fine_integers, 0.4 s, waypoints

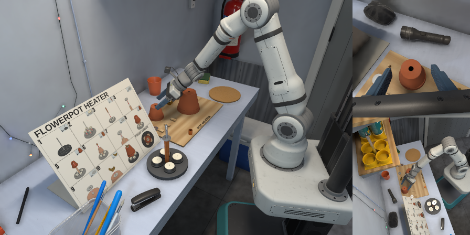R 592 -209 893, 71 9 -70, 13 -99 0, 76. Camera 366 763 1500, 12 -81 -57, -99 -15 0
59237,-20922,89273,-28428,-1906,-12051,7635

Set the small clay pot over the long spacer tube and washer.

61272,-20625,86103,-28412,-1772,-12158,7635
